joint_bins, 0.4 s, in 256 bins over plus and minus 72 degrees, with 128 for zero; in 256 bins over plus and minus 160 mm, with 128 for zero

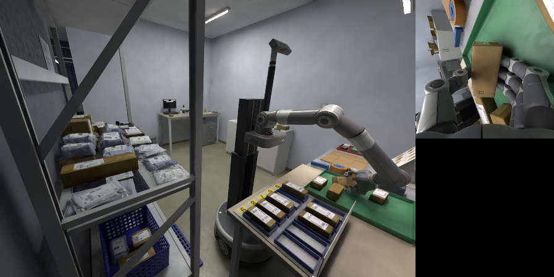R joints 8 72 25 70 -12 92 16, 562 226 897, -57 55 -61, 44 -42 -80, 51, tips 0 -37 175, 30 37 178, 0 37 178, -30 37 178. Torso joints 848. Base. Camera 698 -1014 1434, -76 57 -31, 59 81 3

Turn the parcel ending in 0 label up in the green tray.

129 131 128 124 127 133 125 60 128 127 129 128 129 128 128 128 128 128 128 128 128 128 128 128
